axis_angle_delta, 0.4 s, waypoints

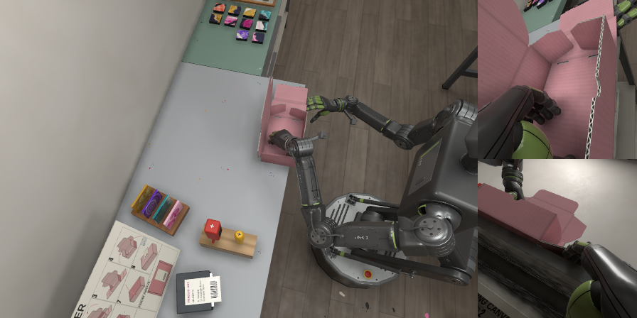R 526 -224 785, 66 63 -40, 29 27 92, 96, tips 15 -22 117, 21 119 115, 3 118 116, -12 120 113, -28 116 93. L 554 20 867, 1 0 -100, -80 60 -1, 61, tips 15 -10 124, 21 -85 125, 4 -86 125, -13 -85 122, -28 -87 109. Base. Camera 432 629 2025, 20 -38 -90, -89 -45 -1

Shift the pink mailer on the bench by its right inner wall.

right position: 1.5 0.5 3.5; rotation: 0.16 -0.15 0.98 11.0; gripper: 8.7; thumb: 0.1 2.9 0.8; index: 0.0 -1.5 0.6; middle: 0.1 -0.8 0.3; ring: 0.0 -0.5 0.4; little: 0.0 -0.4 0.4
left position: -0.2 0.0 -1.2; rotation: 0.28 0.91 -0.30 1.0; gripper: 6.2; thumb: 0.0 0.0 0.1; index: 0.0 0.0 0.0; middle: 0.1 -0.3 0.1; ring: 0.0 0.1 0.0; little: 0.0 0.0 0.0
base: 0.0 0.0 0.0
